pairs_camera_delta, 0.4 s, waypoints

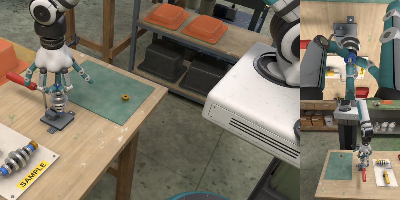R -275 -36 865, -12 75 65, 17 66 -73, 19, tips 0 -17 132, 97 -32 142, 11 14 132, -10 14 132, -89 -29 145. Base. Camera 709, 12 -75 -65

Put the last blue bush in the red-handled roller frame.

position x=-1 y=+4 z=+4 grip=-15 thumb thumb_x=+0 thumb_y=+5 thumb_z=-3 index index_x=+3 index_y=-1 index_z=-2 middle middle_x=-2 middle_y=-3 middle_z=-2 ring ring_x=+3 ring_y=-3 ring_z=-3 little little_x=-1 little_y=+0 little_z=+0 | base forward=+0 left=+0 turn_left=+0.0
